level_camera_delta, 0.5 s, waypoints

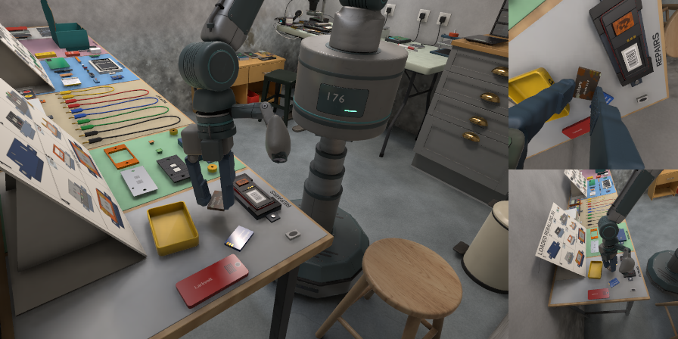R -37 396 477, 12 98 -17, 97 -15 -17, 31. Base. Camera 1249, 3 56 83, 100 -5 0

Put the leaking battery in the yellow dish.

R437500456500571502492 B500500500
